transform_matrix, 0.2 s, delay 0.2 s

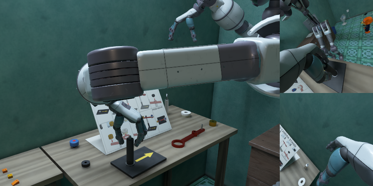R 592 -382 467, 0 0 -100, 100 0 0, 119, tips 21 -14 152, 34 130 154, 9 130 155. L 545 250 124, 0 1 -100, 90 44 0, 40, tips 22 -28 153, 33 -88 155, 9 -88 155. Camera 33 1043 627, 48 -82 -31, -86 -51 1
right matrix: 0.001 1.000 0.000 0.592 1.000 -0.001 0.003 -0.382 0.003 0.000 -1.000 0.467; gripper: 0.119; thumb: 0.021 -0.014 0.152; index: 0.034 0.130 0.154; middle: 0.009 0.130 0.155
left matrix: -0.436 0.900 -0.004 0.545 0.900 0.436 0.005 0.250 0.007 -0.001 -1.000 0.124; gripper: 0.040; thumb: 0.022 -0.028 0.153; index: 0.033 -0.088 0.155; middle: 0.009 -0.088 0.155

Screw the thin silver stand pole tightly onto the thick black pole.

right matrix: 0.001 1.000 0.000 0.592 1.000 -0.001 0.002 -0.382 0.002 0.000 -1.000 0.467; middle: 0.008 0.130 0.155
left matrix: -0.437 0.900 -0.004 0.545 0.900 0.437 0.005 0.250 0.006 -0.001 -1.000 0.144; gripper: 0.049; thumb: 0.022 -0.023 0.153; index: 0.033 -0.093 0.155; middle: 0.009 -0.093 0.155
